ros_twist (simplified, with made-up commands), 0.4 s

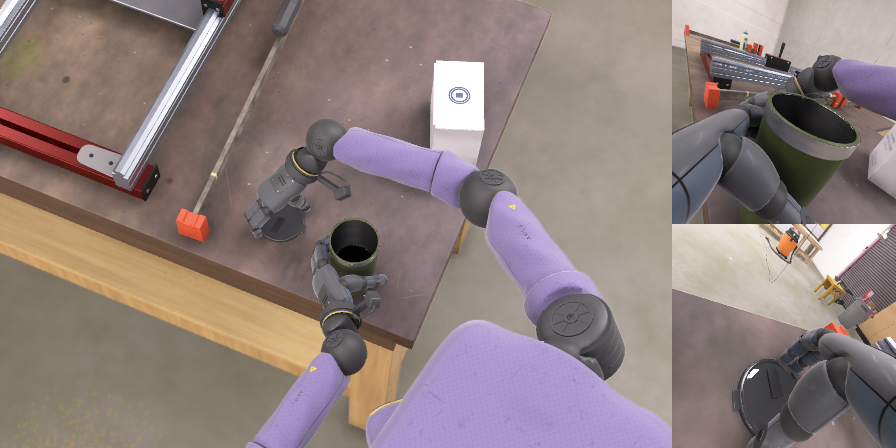R 604 -300 12, 2 2 -100, 50 86 2, 82, tips 17 -11 104, 26 87 106, 7 87 106. L 429 -273 96, -4 -87 -50, -100 4 -1, 83, tips 17 17 101, 26 -93 106, 7 -93 106. Camera 29 376 1794, 24 -36 -90, -83 -56 0

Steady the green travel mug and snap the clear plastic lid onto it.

right_twist: {linear: {x: 0.000, y: 0.000, z: -0.004}, angular: {x: 0.00, y: 0.00, z: 0.00}}
right_gripper: {position: 0.067}
right_thumb: {thumb_x: 0.000, thumb_y: -0.014, thumb_z: -0.002}
right_index: {index_x: 0.000, index_y: -0.007, index_z: 0.002}
right_middle: {middle_x: 0.000, middle_y: -0.007, middle_z: 0.002}
left_twist: {linear: {x: 0.000, y: 0.000, z: 0.000}, angular: {x: 0.00, y: 0.00, z: 0.00}}
left_gripper: {position: 0.079}
left_thumb: {thumb_x: 0.000, thumb_y: -0.015, thumb_z: 0.007}
left_index: {index_x: 0.000, index_y: 0.015, index_z: 0.000}
left_middle: {middle_x: 0.000, middle_y: 0.015, middle_z: 0.000}
